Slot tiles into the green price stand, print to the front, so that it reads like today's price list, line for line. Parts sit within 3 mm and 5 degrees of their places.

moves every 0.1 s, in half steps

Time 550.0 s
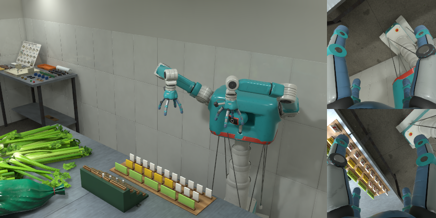C521 R507683726500600500590500457126t500427623i572500623m500572623r428500623e496642796 L587680679500600500409500541126t500573623i573500623m500427623r427500623e658638676

R500498502 L500498502
R500494502 L500494502
R500488502e496498498 L500488502e500496498
R502478502e494494497 L502478502e500490496
R502472502e494484499 L502470502e500482496
R502464502e496476498 L502464502e500474498
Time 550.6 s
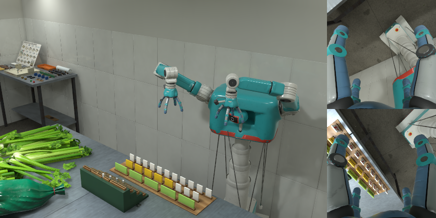C521 R507679726500600500590500457126t500427623i572500623m500572623r428500623e495640796 L587676679500600500409500541126t500573623i573500623m500427623r427500623e658636675

R500454502e496470498 L500456502e498466500
R500448502e498466496 L500448502e498462502
R500446502e498464496 L500444502e498460504
R502448502e498464498 L500448502e498462502
R502454502e498464498 L500454502e500462500
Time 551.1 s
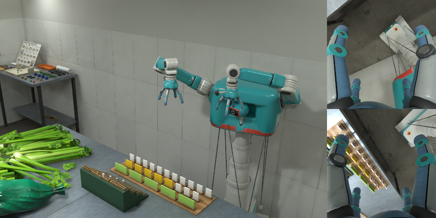C521 R507666726500600500590500457126t500427623i572500623m500572623r428500623e495631795 L587663679500600500409500541126t500573623i573500623m500427623r427500623e657626676

R500456502e498462500 L502458502e500462500
R500456502e498462500 L502456502e500462500
R500454502e498462498 L500454502e500462500
R500454500e498462498 L500454502e500460500
R500454500e498462498 L500454502e500458502
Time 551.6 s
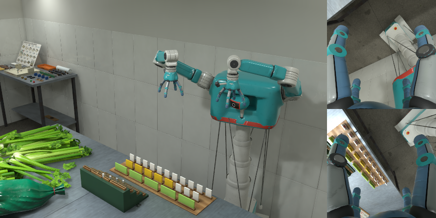C521 R507654726500600500590500457126t500427623i572500623m500572623r428500623e494620794 L587652679500600500409500541126t500573623i573500623m500427623r427500623e657615676

R502456502e498462498 L500456502e500460500
R502454502e498462500 L500454502e500460500
R500452502e498462498 L500452502e500460500
R500452502e498462498 L502452500e500460500
R500456502e498462500 L502456500e500460500
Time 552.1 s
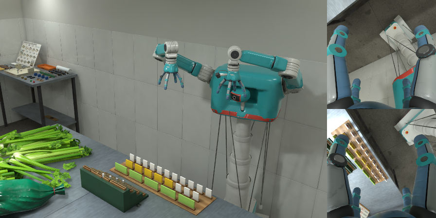C521 R507642726500600500590500457126t500427623i572500623m500572623r428500623e494610793 L587640679500600500409500541126t500573623i573500623m500427623r427500623e657604676

R502456502e498464498 L500456502e500462500
R502458502e498464498 L500458502e500462498
R500454502e498462498 L500454502e500460498
R500452502e498460498 L500454502e500458498
R500454502e498460498 L502452502e500458500
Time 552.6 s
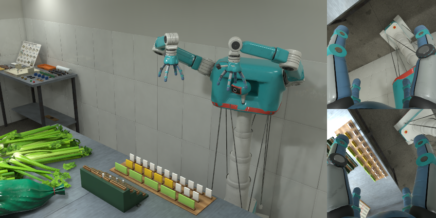C521 R507632726500600500590500457126t500427623i572500623m500572623r428500623e493600793 L587629679500600500409500541126t500573623i573500623m500427623r427500623e656593676

R500454502e498462498 L502454502e500460500
R500454502e498464498 L500454502e500462498
R502456502e498464498 L500456502e500462498
R502458502e498466496 L500458502e500462498
R502456502e498468496 L502458502e500462498
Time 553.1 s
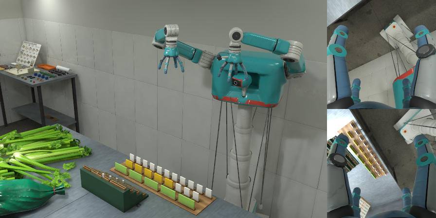C521 R507620726500600500590500457126t500427623i572500623m500572623r428500623e493590792 L587617679500600500409500541126t500573623i573500623m500427623r427500623e656582676

R500460502e496468496 L500460502e500464498
R500466502e496468500 L500466502e499468494
R500476502e496478498 L500474502e501476494
R500484502e496494498 L502484502
hold
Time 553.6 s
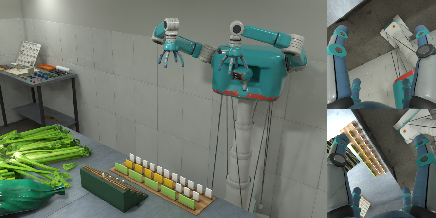C521 R507612726500600500590500457126t500427623i572500623m500572623r428500623e491584792 L587610679500600500409500541126t500573623i573500623m500427623r427500623e656575675

hold
L500494502
hold
hold
B500500499
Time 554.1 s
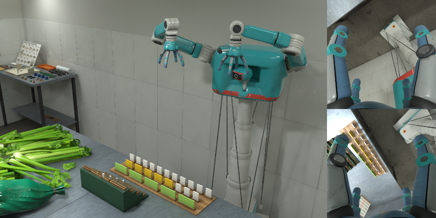C521 R507612726500600501590500457126t500427623i572500623m500572623r428500623e491584792 L587609679500600500409500541126t500573623i573500623m500427623r427500623e656575675

B502500494
B506500485
B510500474
L498498502 B513499464
R498498502 B516498457
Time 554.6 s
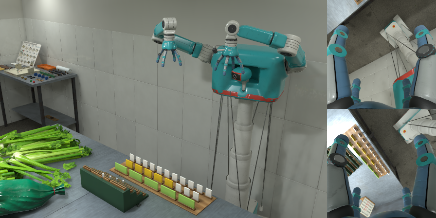C521 R503612731500600500587500451126t500427623i572500623m500572623r428500623e492584797 L579609679500600500412500548126t500573623i573500623m500427623r427500623e648575670

R498498502 B519496451
L498498500 B522495447
B525493445
B527491446
B529489445
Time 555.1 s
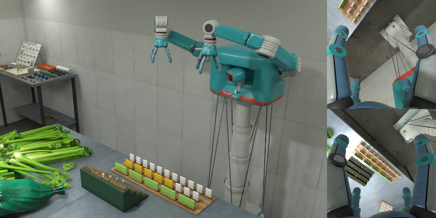C521 R492612753500600500572500431126t500427623i572500623m500572623r428500623e498584820 L553609683500600500427500568126t500573623i573500623m500427623r427500623e617575657

B530487442
B531485440
B531482439
R500498504 B532480440
B531478441
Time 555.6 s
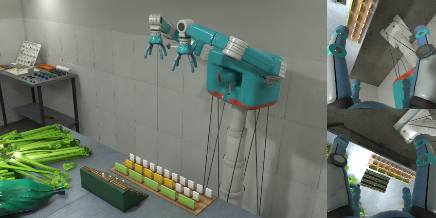C521 R484612778500600500549500413126t500427623i572500623m500572623r428500623e509584841 L522609694500600500449500586126t500573623i573500623m500427623r427500623e576575650

B531475443
B531473447
B531471453
B530470458
B527468463
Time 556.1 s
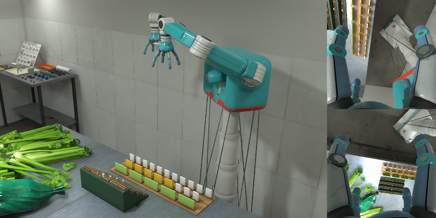C521 R484612802500600500524500403126t500427623i572500623m500572623r428500623e525584856 L498609711500600500474500597126t500573623i573500623m500427623r427500623e539575655

R500498500 B524467471
R502496500 B520466481
B516464490
B512463498
R504496500 B508462507
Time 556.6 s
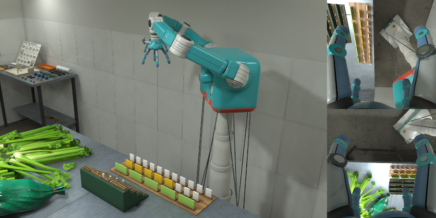C521 R484612815501600500510500401126t500427623i572500623m500572623r428500623e533584862 L485610722501600500488500599126t500573623i573500623m500427623r427500623e518575661

hold
hold
hold
L502498500
hold
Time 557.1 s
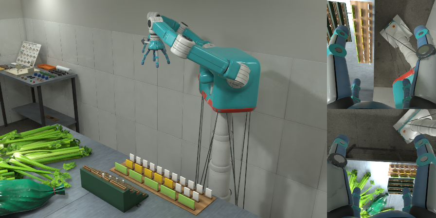C521 R481612811500600500514500401126t500427623i572500623m500572623r428500623e528584860 L486609719500600500485500599126t500573623i573500623m500427623r427500623e520575659

hold
hold
B500500500
B500500503
B500500508
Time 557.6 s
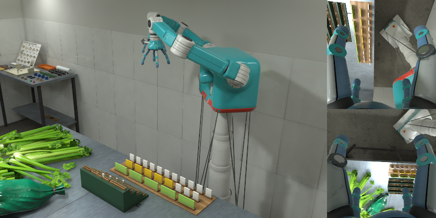C521 R481612812500600500513500401126t500427623i572500623m500572623r428500623e528584860 L486610719500600500485500599126t500573623i573500623m500427623r427500623e520575659

B501500516
B501500524
B500501532
B500502536
R502496500 L504496500 B501503539
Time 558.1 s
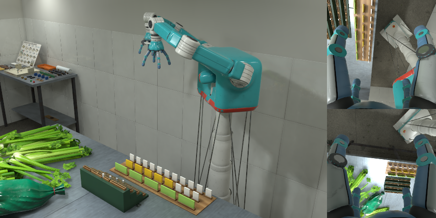C521 R476612804500600500521500402126t500427623i572500623m500572623r428500623e517584856 L487609713500600500478500597126t500573623i573500623m500427623r427500623e527575654

B501504545
B500505551
B500507557
R504498500 B501508562
L502498500 B501510565
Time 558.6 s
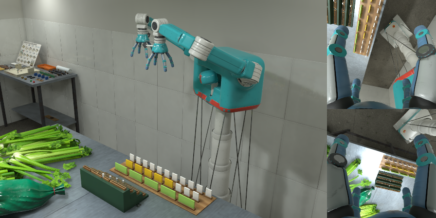C521 R463612781500600500540500409126t500427623i572500623m500572623r428500623e494584841 L493609694500600500458500591126t500573623i573500623m500427623r427500623e543575645

B501513569
B501514572
R500498498 L502498498 B500517571
B498520570
B497523572
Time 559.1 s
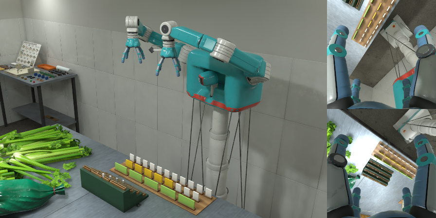C521 R451612745500600501564500423126t500427623i572500623m500572623r428500623e465584811 L505609669500600500434500576126t500573623i573500623m500427623r427500623e566575637

B497525577
B497528581
R502498496 B497530582
B498533582
B498536580
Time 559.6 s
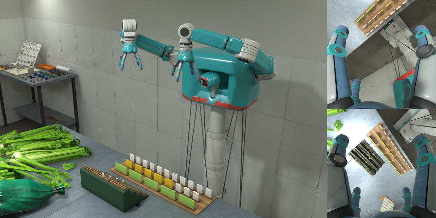C521 R452612704500600500585500447126t500427623i572500623m500572623r428500623e444584771 L526609649500600500414500552126t500573623i573500623m500427623r427500623e594575637

B499539575
B500542580
L502496502 B502544584
R504498496 B505547578
B506548570
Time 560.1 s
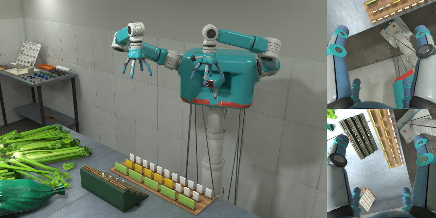C521 R465612666500600500597500475126t500427623i572500623m500572623r428500623e437584728 L553609636500600500403500523126t500573623i573500623m500427623r427500623e622575645

B507550557
B507553545
B506555538
R500498502 L500498500 B506557534
B505559530
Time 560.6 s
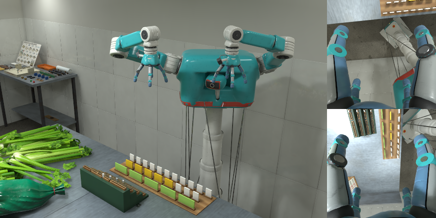C521 R483612637500600500600500500126t500427623i572500623m500572623r428500623e441584689 L575609629500600500400500498126t500573623i573500623m500427623r427500623e640575655

B504560525
B504562518
R496496504 B503563511
B502565506
B502565506
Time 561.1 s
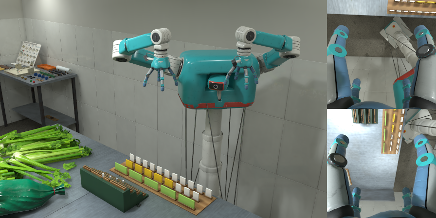C521 R494612623500600501599500512126t500427623i572500623m500572623r428500623e446584671 L587610626500600501401500487126t500573623i573500623m500427623r427500623e647575660

B501566506
B501567491
R498498502
hold
hold
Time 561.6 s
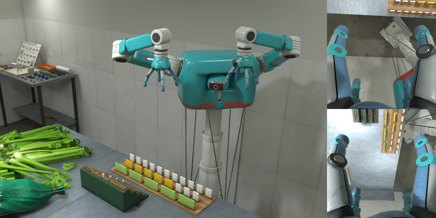C521 R493612623500600500599500511126t500427623i572500623m500572623r428500623e446584671 L586609626500600500401500487126t500573623i573500623m500427623r427500623e647575660

L502496504
hold
hold
hold
hold
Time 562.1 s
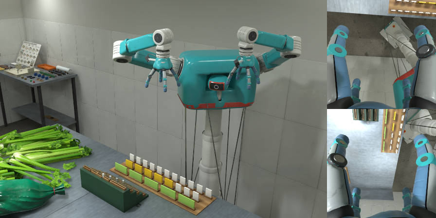C521 R496612621500600501599500514126t500427623i572500623m500572623r428500623e447584668 L588609626500600500401500485126t500573623i573500623m500427623r427500623e648575661

hold
B500500500
hold
R502502504502498498500
R506506503504496496500 L501498506
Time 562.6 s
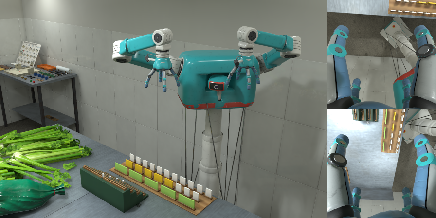C521 R496613622500600501599500514126t500427623i572500623m500572623r428500623e446584669 L588609626500600500401500485126t500573623i573500623m500427623r427500623e648575660

R511512505504492496500 L501496506
R515520504505488493500
R519528504509486489500
R521532508510484485500
R524536513512482483500
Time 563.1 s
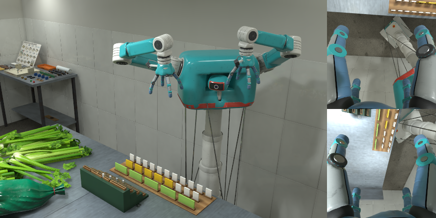C521 R500619622508599508596490524126t500427623i572500623m500572623r428500623e446587667 L588609626500600500401500485126t500573623i573500623m500427623r427500623e649575661

R526540517512482481500
R530544519514480478500 L498496504
R532548518515480474500
R537550520515480470500e491540495 L498498500
R539552526514480466500
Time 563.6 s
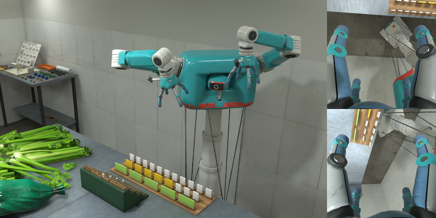C521 R509632627527593524586465538126t500427623i572500623m500572623r428500623e445594666 L588609626500600500401500485126t500573623i573500623m500427623r427500623e648575661

R542550529516480462500
R542548531516484460500
R544548533515486458500
R544544533515490454500
R542542531513496452500 L500498502
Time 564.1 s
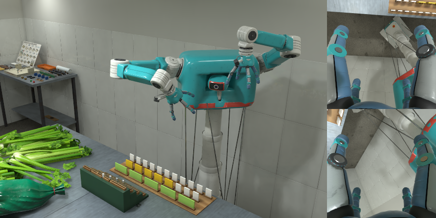C521 R522645636555573541559431542126t500427623i572500623m500572623r428500623e442606666 L588609626500600500401500485126t500573623i573500623m500427623r427500623e648575661

R540538532510500450500e484558516
R538536530510506450500
R535534524511512452500
R530532519509518455500
R526534513507526457500
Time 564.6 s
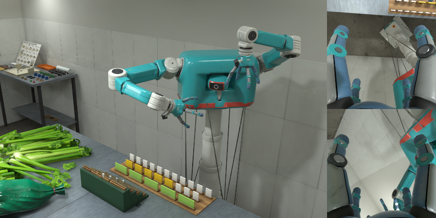C521 R533655642583538541526409532126t500427623i572500623m500572623r428500623e438621671 L588609626500600500401500485126t500573623i573500623m500427623r427500623e648575661

R521534508506534461500
R518536498504542465500
R514536482505550471500e487550546
R508538465506560479500e489548548
R498542448509568489500e492548551
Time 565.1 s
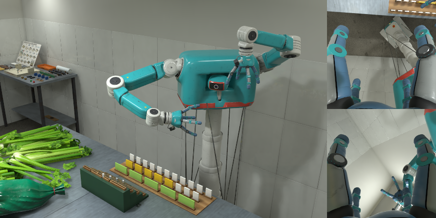C521 R538665638600510502509403521126t500427623i572500623m500572623r428500623e435635683 L588609627500600500401500485126t500573623i573500623m500427623r427500623e648575661

R485544439512570497500e494546551
R473546437515568504500e497542547
R461552442519564512500
R452556449524562515500
R445560462528558517500
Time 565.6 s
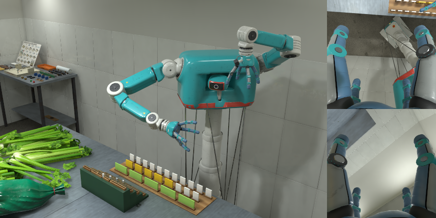C521 R529679621582520447522402497126t500427623i572500623m500572623r428500623e434646696 L588609626500600500401500485126t500573623i573500623m500427623r427500623e648575661

R439564475533554520500e505532540
R434564489535548520500e505530540
R434564502537544520500e507528540
R433560514539540522500e508526537
R435556526541536519500e508524535
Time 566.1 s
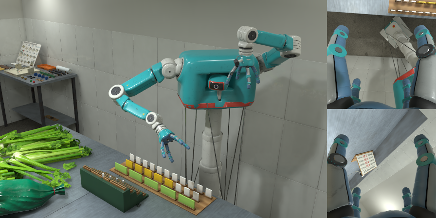C521 R511697619547553430529415455126t500427623i572500623m500572623r428500623e436653706 L588609627500600500401500485126t500573623i573500623m500427623r427500623e648575661

R440552535540532517500e510524533
R444546541540530517500e509524529
R447540548540526516500e511522527
R450534554540524514500e509518527
R456526557538520514500e511516525
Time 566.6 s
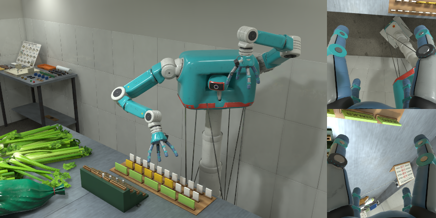C521 R495710631521582447523443421126t500427623i572500623m500572623r428500623e438659714 L588609627500600500401500485126t500573623i573500623m500427623r427500623e648575661

R460520559536518512500e511516523
R464516558535516510500e510514521
R468512558533514508500e510514519
R472508558531510508500e508512519
R476506555529508509500e508510517
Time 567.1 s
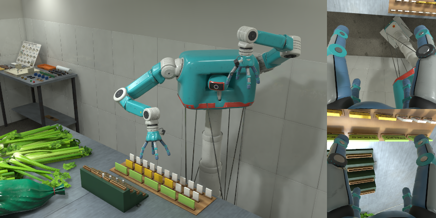C521 R486715647507596473515472405126t500427623i572500623m500572623r428500623e440662721 L588609627500600500401500485126t500573623i573500623m500427623r427500623e648575661

R480502551525508507500e508508515
R483500546523506505500e506508515
R485498542521504504500e505506511
R486496536519504504500e505504509
R489496529515504504500e505504507
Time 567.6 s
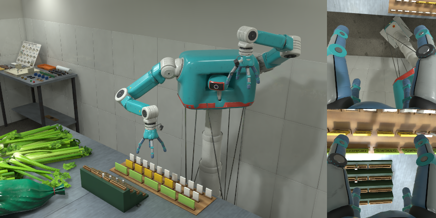C521 R481715660501600493511493401126t500427623i572500623m500572623r428500623e442664725 L588609627500600500401500485126t500573623i573500623m500427623r427500623e648575661

R493496523510502503500e503504506
R494496519508502501500e503504506
R497496512
R499498506502500500500
hold
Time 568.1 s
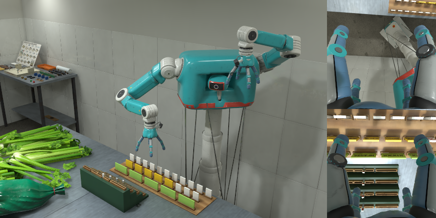C521 R480715664500600500510500400126t500427623i572500623m500572623r428500623e442664726 L588609627500600500401500485126t500573623i573500623m500427623r427500623e648575661

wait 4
R500496502
hold
R500496502
hold
hold
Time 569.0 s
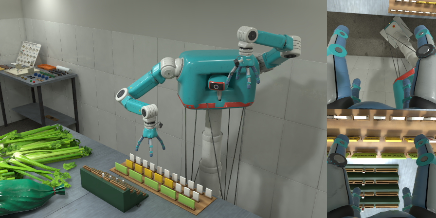C521 R480715664500600500510500400126t500427623i572500623m500572623r428500623e442664726 L588609627500600500401500485126t500573623i573500623m500427623r427500623e648575661

R489500505t500506500i494500500m500494500r506500500
R475502509t500512500i488500500m500488500r512500500
R459506513t500511500i489500500m500489500r511500500
R448510518t500509499i490500499m500490499r510500499
R444512521t500506500i489500500m500490500r510500500
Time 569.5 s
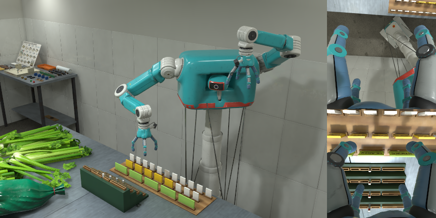C521 R470717667500600500510500400103t500441623i558500623m500558623r442500623e440660732 L588609627500600500401500485126t500573623i573500623m500427623r427500623e648575661

R444512521t500505500i489500500m500489500r511500500
R444512519500502502500t500505500i488500500m500488500r512500500
R446512518t500506500i489500500m500489500r511500500
R446514518t500508500i488500500m500489500r511500500
R446516520t500509500i488500500m500488500r512500500
